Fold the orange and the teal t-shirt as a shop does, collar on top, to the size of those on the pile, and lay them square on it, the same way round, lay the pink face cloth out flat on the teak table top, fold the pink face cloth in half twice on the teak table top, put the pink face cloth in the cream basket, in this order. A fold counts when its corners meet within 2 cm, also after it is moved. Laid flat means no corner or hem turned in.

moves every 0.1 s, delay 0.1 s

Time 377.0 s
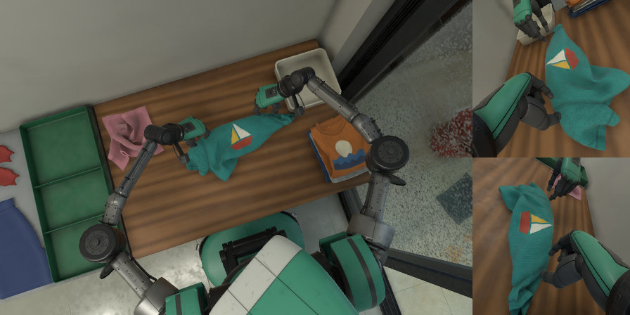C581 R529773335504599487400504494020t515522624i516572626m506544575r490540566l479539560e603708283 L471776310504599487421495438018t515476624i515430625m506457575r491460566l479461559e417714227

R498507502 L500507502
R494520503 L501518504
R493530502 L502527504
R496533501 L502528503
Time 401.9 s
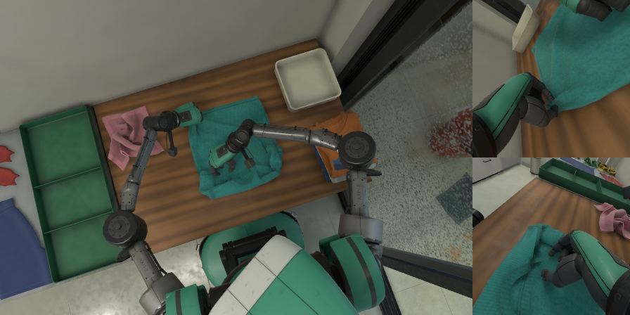C581 R492785283510594468404501472018t515524624i515570625m506544574r490540566l479539559e585712287 L463787332492597525405500469000t516462621i517444622m507457570r490460563l479460556e428723235

L503502500m500500497r500500497l500500498
L504502500i500504499m500500497r500499497l500500498e502497502
L504502501t501494499i500505499m500500497l500499498
L504502501m500500497r500499498l500499498
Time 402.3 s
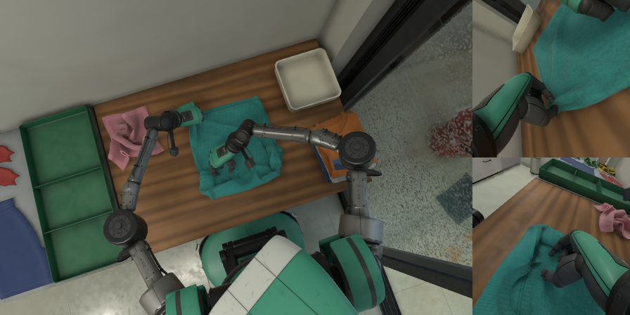C581 R492785283510594468404501472018t515524624i515570625m506544574r490540566l479539559e585712287 L464787332492596525405500469000t515462622i517444622m507456566r490460559l479460554e428723236

L504502501i501506499r500499498l500499498
Lt501493498m500499498
Lt501492498i501507498r500499499l500499499
Lr499499499
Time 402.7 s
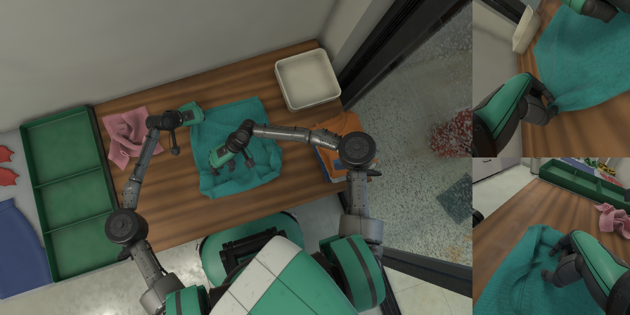C581 R492785283510594468404501472018t515524624i515570625m506544574r490540566l479539559e585712287 L465787333492596525405500469000t515462622i517445623m507456564r490459557l478459551e429722237

Li501507498
Lt501491497r500499499
hold
Lt501490497i501508497
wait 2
R501500497
R502500493
